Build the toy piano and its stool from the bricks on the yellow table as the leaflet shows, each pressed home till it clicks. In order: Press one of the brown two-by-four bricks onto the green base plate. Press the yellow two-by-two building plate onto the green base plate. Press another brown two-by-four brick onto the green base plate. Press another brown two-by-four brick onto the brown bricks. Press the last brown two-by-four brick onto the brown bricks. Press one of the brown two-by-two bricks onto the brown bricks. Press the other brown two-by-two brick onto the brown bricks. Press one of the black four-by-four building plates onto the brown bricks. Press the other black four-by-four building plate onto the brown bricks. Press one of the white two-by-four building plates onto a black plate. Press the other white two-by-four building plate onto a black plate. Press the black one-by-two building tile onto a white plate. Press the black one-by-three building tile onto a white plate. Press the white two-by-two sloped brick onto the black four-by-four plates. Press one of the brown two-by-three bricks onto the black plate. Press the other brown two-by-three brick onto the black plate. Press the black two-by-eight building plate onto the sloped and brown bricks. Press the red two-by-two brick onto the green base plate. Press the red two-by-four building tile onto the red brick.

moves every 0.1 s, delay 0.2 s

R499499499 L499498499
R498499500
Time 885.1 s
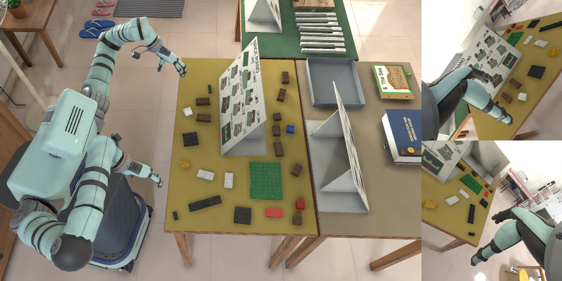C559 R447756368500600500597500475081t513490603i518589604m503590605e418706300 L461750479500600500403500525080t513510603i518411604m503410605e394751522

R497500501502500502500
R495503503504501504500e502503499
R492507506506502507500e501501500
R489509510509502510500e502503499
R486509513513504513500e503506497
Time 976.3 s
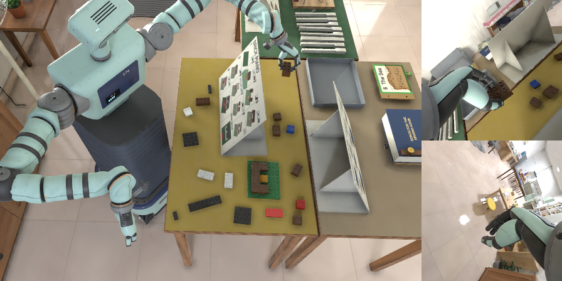C559 R437766326480598493530500405013t513527605i517552605m503552605e365708343 L574751485496598480401500517027t513481605i518441605m503441605e503710555

L479471448500505500500
L478471447499505500500
L478472446499505500500
L479476446500505500500
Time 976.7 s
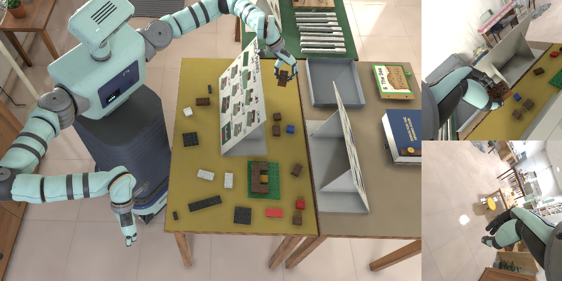C559 R437766326480598493530500405013t513527605i517552605m503552605e365708343 L566738462495598480403500523027t513481605i518441605m503441605e515718541

L478480445500504500500
L477488444500504500500
L477497443499505499500
L478505443499505499500
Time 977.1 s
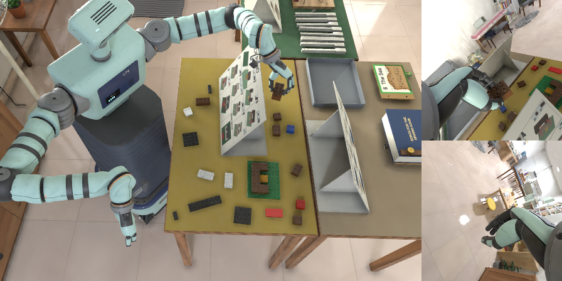C559 R437766326480598493530500405013t513527605i517552605m503552605e365708343 L556728437493598481405499530027t513481605i518441605m503441605e522717519

L479513447499505500500
L482529456499504500500t502488498i499507499
L486545466499503500500
L489553472499502500500
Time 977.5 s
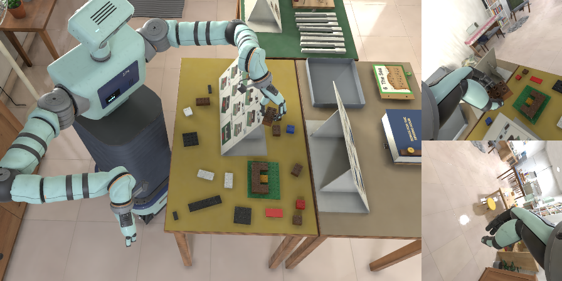C559 R437766326480598493530500405013t513527605i517552605m503552605e365708343 L547730411492598481407499537027t513481605i518441605m503441605e523717496

L490556474499502500500
L490556475499503500500
L490556475
L490557475499502499500
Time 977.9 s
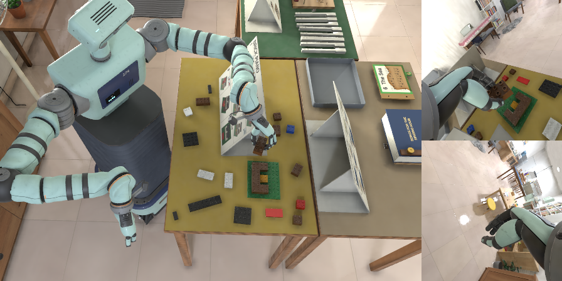C559 R437766326480598493530500405013t513527605i517552605m503552605e365708343 L541752396491598482409499541027t514480605i517441606m503441605e521729486

L490556476499502499500
L492552479499502500500
L493546482499502500500
L494535487t500489497i500508498
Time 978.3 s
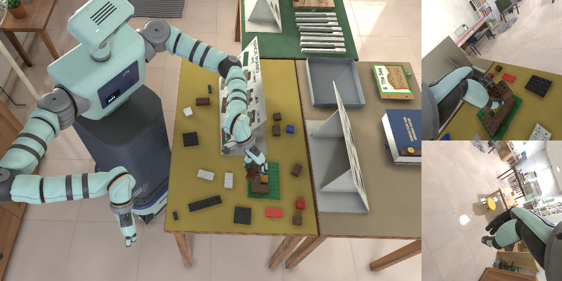C559 R437766326480598493530500405013t513527605i517552605m503552605e364708343 L537777384491598482410500544027t514480605i517441606m503441605e516742477

L496523492499501500500
L499512498
hold
hold
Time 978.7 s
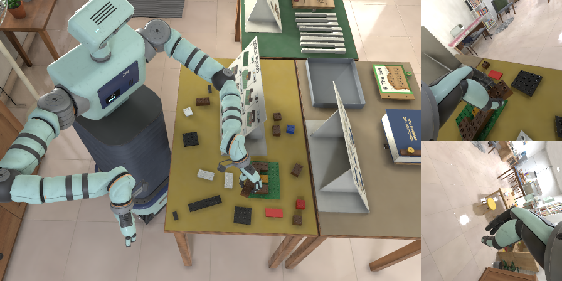C559 R437766326480598494530500405013t513527605i517552605m503552605e364708343 L534793376490598482411499546027t514481605i518441605m503441605e511750470

hold
hold
hold
hold
L500499503
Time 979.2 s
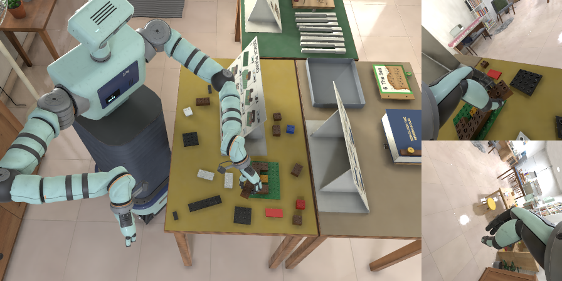C559 R437766326480598494530500405013t513527605i517552605m503552605e364708343 L534794376490598482411500546027t513481605i518441605m503441605e511750471

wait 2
L500498501
Lt499488497
B501497503
B502488513
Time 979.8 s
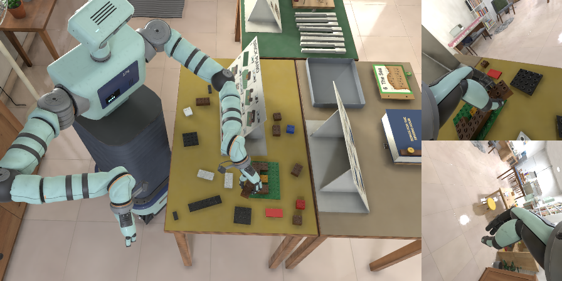C559 R437766326480598494530500405013t513527605i517552605m503552605e364708343 L535794377490598482411500546027t513481605i518441605m503441605e511751471

B505475526
B508463538
B510453547
B511446555
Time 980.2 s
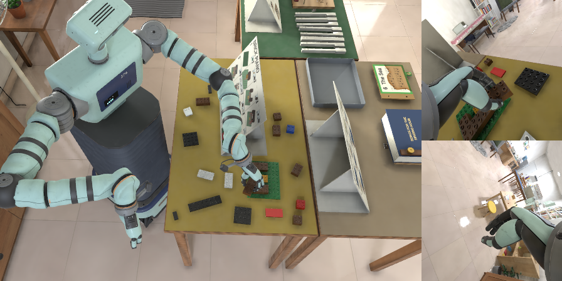C559 R442766323480598492535499406013t513527605i517552605m503552605e367708337 L537794379491598480409500541027t512481604i518441605m503441605e508751470

B513442560
B514441560
B513444558
B511449553
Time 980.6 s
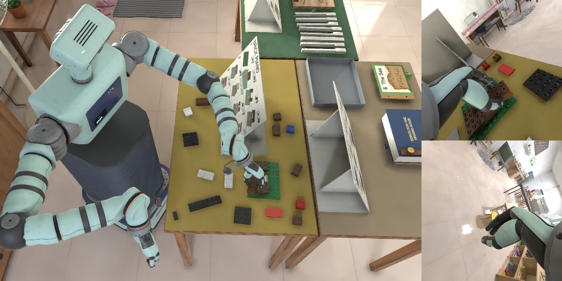C559 R456766309482598489551500414013t513527605i517552605m503552605e380708313 L540794381495598480403500525027t512481604i518441605m503441605e497751468

B509457544
B507467533
B504480521
Lt502488498 B502492508
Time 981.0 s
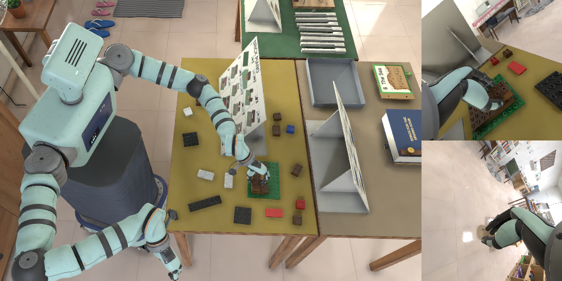C559 R470767301484598487562500422013t513527605i517552605m503552605e397708292 L543794384497598479401500511027t512481604i518441605m503441605e487751464

hold
hold
hold
hold
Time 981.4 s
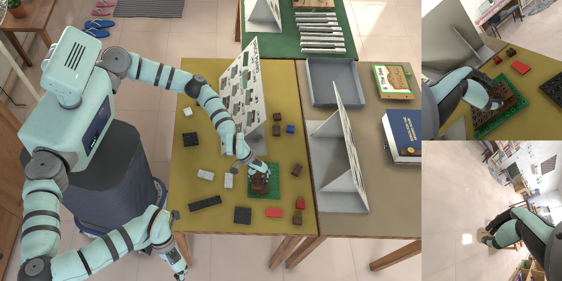C559 R474766300484598486565500424013t513527605i517552605m503552605e401707287 L544794386498598479400500507027t513481605i518441605m503441605e485751463

hold
hold
hold
hold
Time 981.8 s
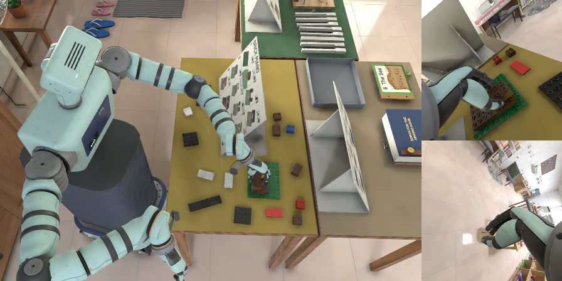C559 R474767300484598486565500424013t513527605i517552605m503552605e401708287 L544794385498598479400500507027t513481605i518441605m503441605e485751462

L500500504
L500503506
L499505504
L499506502
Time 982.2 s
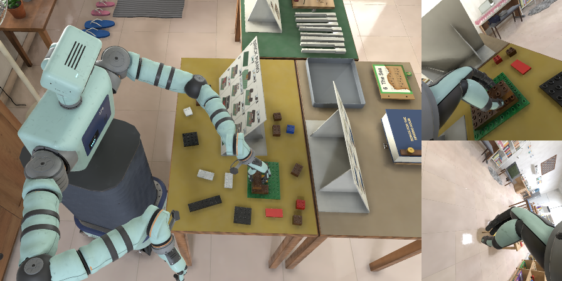C559 R474766300484598486565500424013t513527605i517552605m503552605e401708287 L544795386498598479400500507027t513481605i518441605m503441605e485751463

L500506502
L499504501
hold
hold
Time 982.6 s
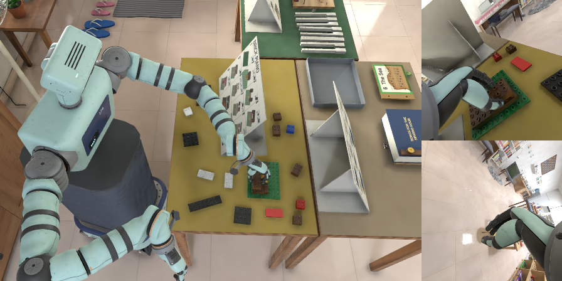C559 R474766300484598486565500424013t513527605i517552605m503552605e401708287 L544798387498598479400500507027t513481605i518441605m503441605e484752463

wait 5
L500500500
L500501499
hold
L499499501
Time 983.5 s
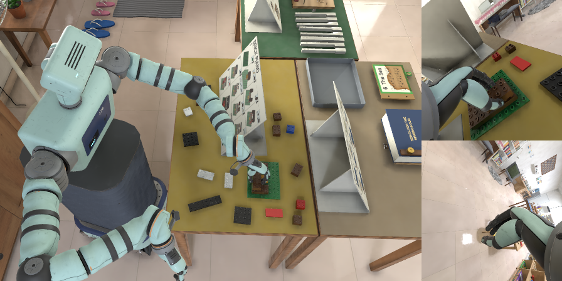C559 R474766300484598486565500424013t513527605i517552605m503552605e401708287 L544799386498598479400500507027t513481605i518441605m503441605e484753463

L499500501
L499501502
L499502502
L499501501
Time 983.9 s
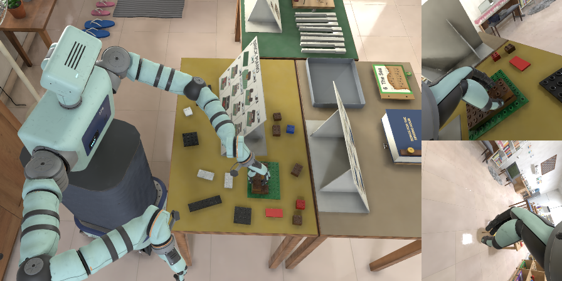C559 R474766300484598486565500424013t513527605i517552605m503552605e401708287 L544799386498598479400500507027t513481605i518441605m503441605e484753462

L499501501
L499502501
hold
hold
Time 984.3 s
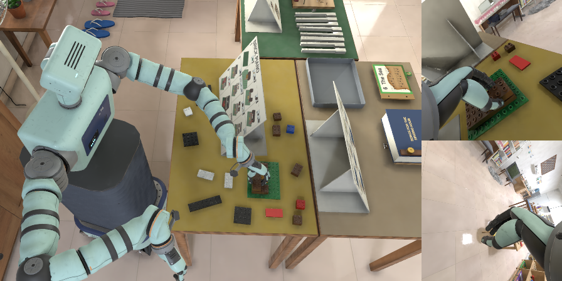C559 R474766300485598486565500424013t513527605i517552605m503552605e401708287 L544800386498598479400500507027t513481605i518441605m503441605e484753462

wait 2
L499501501
L498500500t500488497
hold
L498501500
L498500501
hold
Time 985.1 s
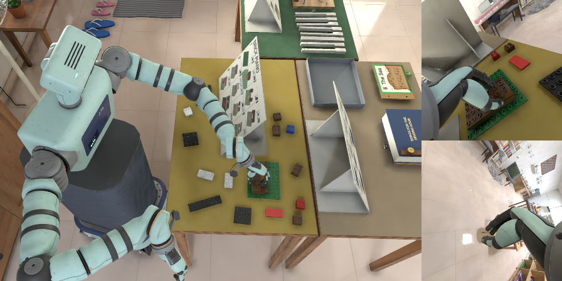C559 R474766300484598486565500424013t513527605i517552605m503552605e401708287 L544800386498598479400500507027t513481605i518441605m503441605e484753462

hold
L499501501
L499503501
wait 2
L500502501
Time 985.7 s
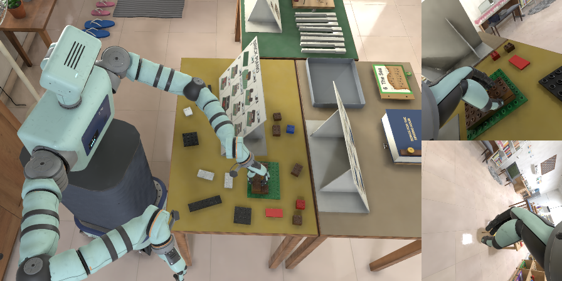C559 R474766300485598486565500424013t513527605i517552605m503552605e401708287 L544801386498598479400500507027t513480604i518441605m503441605e484754462

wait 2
L499500501t500491498i499505499m501503499
L499499501t500497500i500502500m500501500
L499499501t500501500i500499500m500499500
L499498501t500501500
L499492501t500502500i500498500m500498500
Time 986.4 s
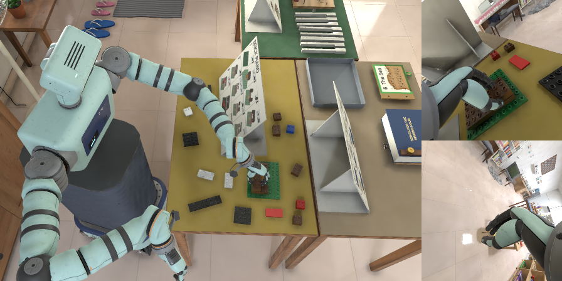C559 R474766300484598486565500424013t513527605i517552605m503552605e401708287 L544801386498598479400500507028t513481604i517441605m504441605e484754462

L499486501t500502500i500498500m500497500
L499485502t500503500i500497500m500497500
L499488503500499500500t500496500i500503500m500503500
L499492502t500494500i500505500m500505500
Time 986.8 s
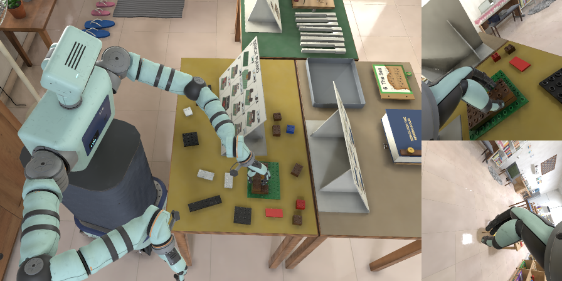C559 R474766300484598486565500424013t513527605i517552605m503552605e401708287 L544798386498598479400500507032t513483605i518439605m504439605e484753462

L499495501
Lt500495500i500505500m500505500
Lt500495500i500505500m500505500
L499499502i500505500m500505500
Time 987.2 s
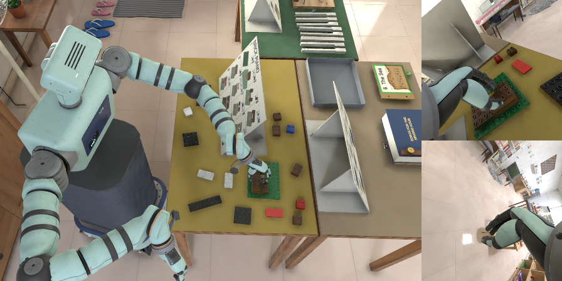C559 R474766300485598486565500424013t513527605i517552605m503552605e401708287 L544795386498598479400500506025t513479605i518442605m504442605e485751463

Lt500496500i500505500m500505500
L499500501t500495500i500505500m500505500
Lt500495500i500505500m500505500
L499500501t500495500i500506500m500505500
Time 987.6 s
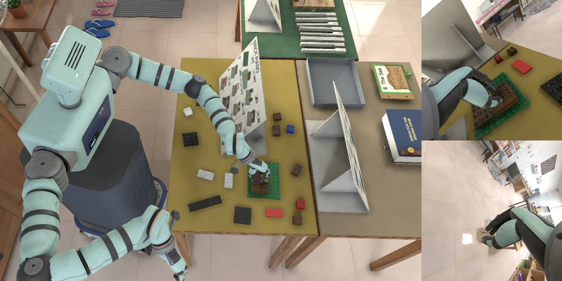C559 R474766300484598486565500424013t513527605i517552605m503552605e401708287 L544795386498598479400500506014t513475605i518448605m504447605e485751463

L499500501t500495500i500506500m500505500
L499501501t500495500i500506500m500505500
L499502501t500495500m500505500
L499506501t500496499i500504499m500501500
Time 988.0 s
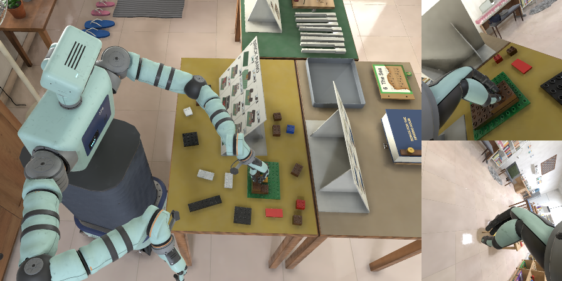C559 R474766300484598486565500424013t513527605i517552605m503552605e401708287 L544795386498598479400500506003t513469605i518454606m504453605e484752463

L499509501t501485494i499511495m500504498
L499511501t503473486i498519491m500507496
L500513501t505466479i497523486m501510494
L502513502t504469481i497523487m501508495
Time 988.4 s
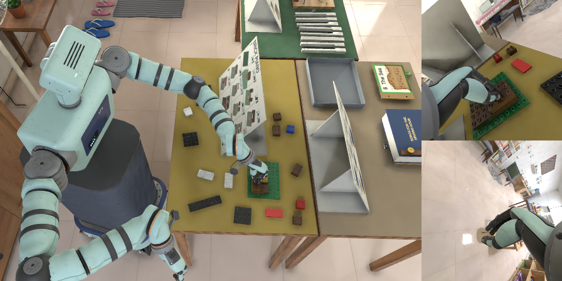C559 R474766300485598486565500424013t513527605i517552605m503552605e401708287 L544796386499598479400500506000t513465605i518458605m504459604e484752463

L500511502t506473484i497520488m501506497
Li497519489m501505499
Lt505474483
Lt504473483i496520488m499506498
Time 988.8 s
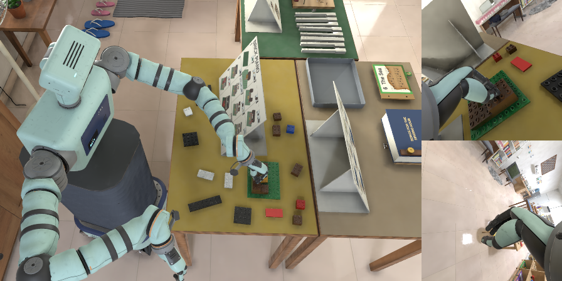C559 R474766300485598486565500424013t513527605i517552605m503552605e401708288 L544798387499598479400500506000t512459602i518462604m504462601e484753462

hold
hold
L499505499
L498502499
L498500499
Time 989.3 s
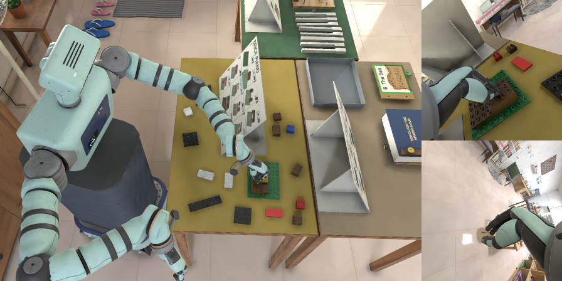C559 R474766300485598486565500424013t513527605i517552605m503552605e401708288 L544798387499598479400500506000t513459602i518462604m505462601e484753462

L499497500
L499494501t503482489i497513492m499502499
L498490501t500499498i499499498m499493502
L498489501t500513502i500489502m499486504
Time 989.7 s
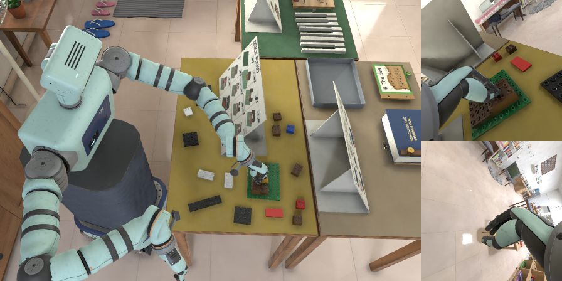C559 R474767300484598486565500424013t513527605i517552605m503552605e401708287 L544798386498598480400500506000t513459602i519462604m505463602e484753462

L498488503500501500500t500509503i500493502m499492504
L496481507501505500500t500515503i500491501m500489503e504490509
L493472513502509499500t500515502i499489500m500488501e506486518
L490461520503514499500t500517500i499484499m500484500e506482527
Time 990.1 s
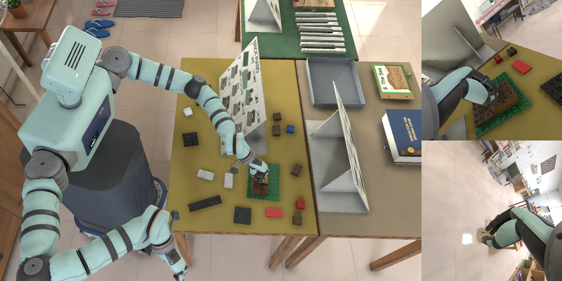C559 R474766300485598486565500424013t513527605i517552605m503552605e401708287 L544794386498598479400500507000t513464603i519453606m504454604e485751463

L487451526504519500500t500517500i499483500m500483500
L485445529504520500500
L484445530504521499500t500507500
L481452537505525498500
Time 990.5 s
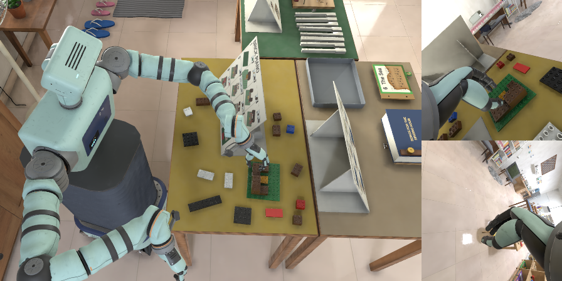C559 R474766300484598486565500424013t513527605i517552605m503552605e401708287 L540778394496599485404501527031t512482604i518438605m503438605e487743476

L478460545505528498500
L475470550505529498500
L473481552505529497500
L473501552504527496500
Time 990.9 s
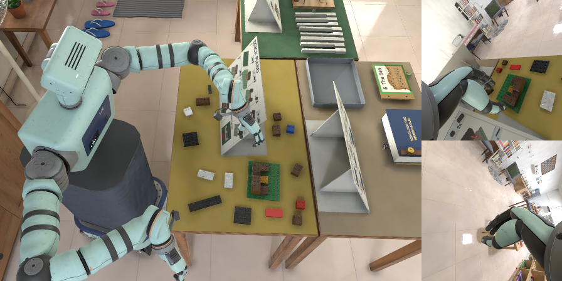C559 R474766300484598486565500424013t513527605i517552605m503552605e401708287 L532757411496600493420501560044t512489604i518432606m504432605e485734494

L473519552503524497500
L473527551503522498500
L474530550503520497500
L474531550502517498500
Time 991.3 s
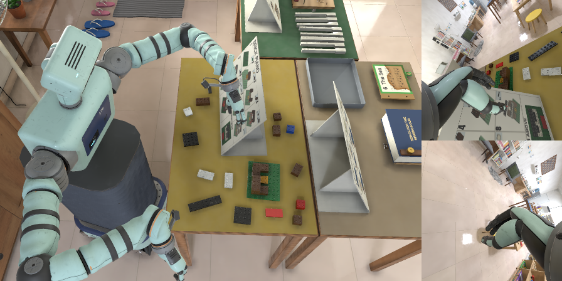C559 R474766300485598486565500424013t513527605i517552605m503552605e401708287 L520757434502600500451501587044t512489604i517432606m504432605e473734516

L473531550501515498500e458501534
L474532550501513498500e457498530
L474533550501510499500e457494526
L474534549501508499500e459497521
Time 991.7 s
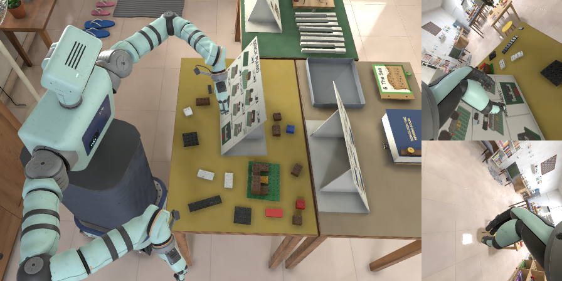C559 R474766300484598486565500424013t513527605i517552605m503552605e401708287 L509771456507600501476501597044t512489604i517432606m504432605e455735533

L475534547501507499500
L477532544501505500500
L480528539
L484522529501501500500
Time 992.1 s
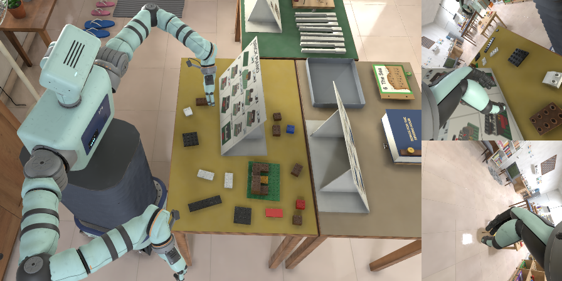C559 R474766300484598486565500424013t513527605i517552605m503552605e401707288 L498786477510599500489501599044t512489604i517432606m504432605e435734543

L489516519
L494509510
L498504503
L499501500
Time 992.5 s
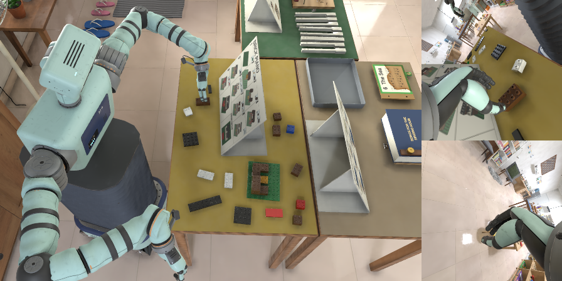C559 R474766300484598486565500424013t513527605i517552605m503552605e401707288 L491797490511599500492501600044t512489604i517432606m504432605e424740546

hold
hold
hold
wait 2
L499499499
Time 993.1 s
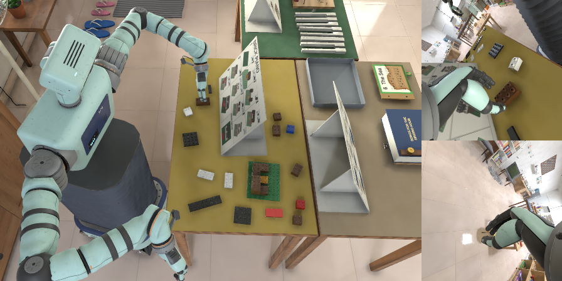C559 R474766300484598486565500424013t513527605i517552605m503552605e401707288 L491798491510599500492500600044t512489604i517432606m504432605e423741546

hold
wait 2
L498503497501500500500
L497508495501501500500
L498511497
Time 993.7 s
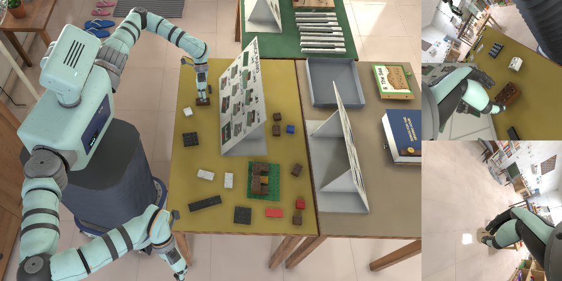C559 R474766300484598486565500424013t513527605i517552605m503552605e401707288 L491798490510599500492500600044t512489604i517432606m504432605e424741546

L499512499t500496500i500503500m500503500
L499510500t500494500i500505500m500505500
L499508500i500505500
L499506500t500498500i500501500m500501500
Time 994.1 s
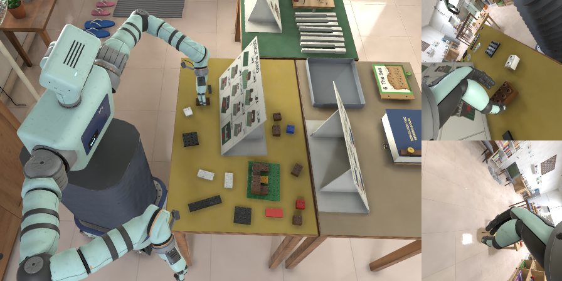C559 R474766300484598486565500424013t513527605i517552605m503552605e401707288 L490804489510599501492500600044t512489604i517433606m504432605e425744546

L499503500t501494499i500504499m500501500
Lt500499500i500502500
Lt500496499i500505499m500502500
Lt500499500i500502500m500504500
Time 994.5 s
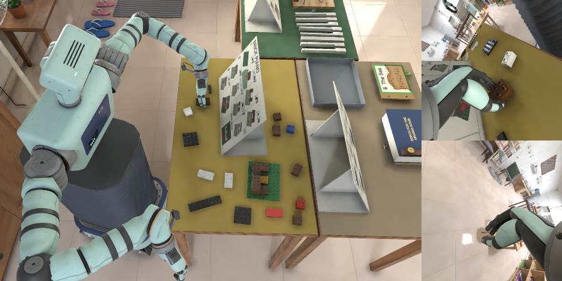C559 R474766300484598486565500424013t513527605i517552605m503552605e401707288 L490807489510599501493500600034t513484604i517437605m504436605e425746545

Lt500496500i500503500m500504500
Lt500501500i500499500m500504500
Li501500500m500499500
Lt500496500i500503500m500501500
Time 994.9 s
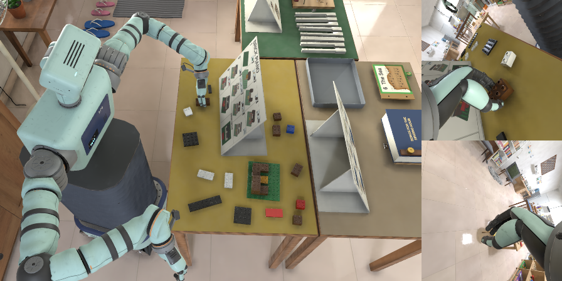C559 R474766300484598486565500424013t513527605i517552605m503552605e401707288 L490807489510599501493500600030t513482604i517440605m504439605e424746545

Lt501491498i500506499
Lt501489498i499507498m500503499
Lm500503499
Lt501490498i500508498m500505498
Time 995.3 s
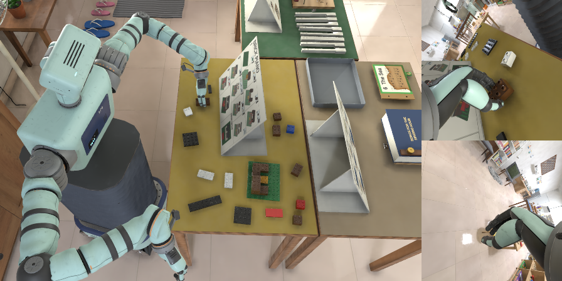C559 R474766300484598486565500424013t513527605i517552605m503552605e401707288 L490807489510599501493500600029t513481604i518440605m504440605e424746545

Lm500504499
hold
Lt500490498
L499495500
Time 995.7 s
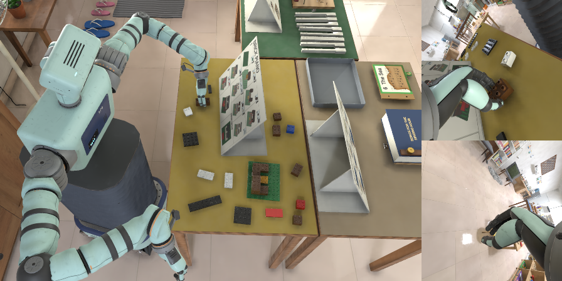C559 R474766300484598486565500424013t513527605i517552605m503552605e401707288 L490807489510599501492500600027t513481604i518441605m504440605e424746545

L499491500
L498489500
L499487498500499500500
L504482492500496500500
